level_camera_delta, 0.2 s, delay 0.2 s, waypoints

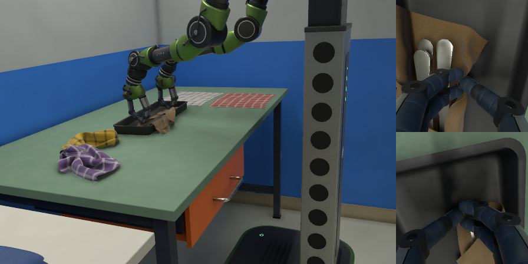R -151 382 1725, 12 99 -5, 91 -13 -40, 0, tips 0 -7 146, 12 5 147, -12 4 147. L -243 375 1493, 21 97 -8, -91 23 35, 0, tips 0 6 146, 12 -7 147, -12 -4 147. Base. Camera 1204, -1 28 96, 100 5 0

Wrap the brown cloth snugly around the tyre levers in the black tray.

R492499504504500509500t500517492i500487494m500487494 L490502504508501519500t500484492i500514494m500512494
